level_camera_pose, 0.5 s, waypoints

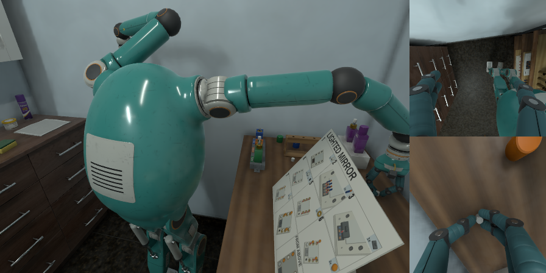R 598 530 600, -3 100 1, -82 -3 57, 4, tips 0 -11 145, 12 10 146, -12 12 146. L -374 240 1103, 0 100 0, 91 0 -42, 126, tips 0 75 145, 12 -74 147, -12 -74 147. Base. Camera 559, -1 45 90, 100 3 0
R649632400497600501418497557004t500500500i500500500m500500500 L406560526500600500591500458126t500500500i500500500m500500500 B500500500

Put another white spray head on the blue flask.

R635617417497600501418497557000t500505498i500498499m500495498
